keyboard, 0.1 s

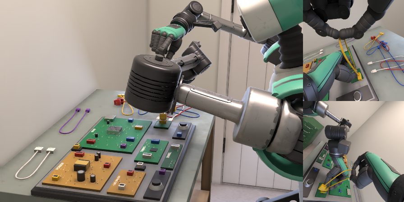R 32 310 1233, -34 88 -35, -38 -46 -80, 0, tips 17 41 107, 19 54 108, 6 45 63, -10 43 56, -22 42 50. L 34 442 1228, 8 93 37, 97 1 -23, 3, tips 15 -34 124, 16 -61 125, 6 -43 74, -10 -40 66, -21 -39 60. Base. Camera 514, 0 32 95, 100 0 0

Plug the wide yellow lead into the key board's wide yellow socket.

L> f3 s1 x3 thumb 0 -1 0 index 0 1 0
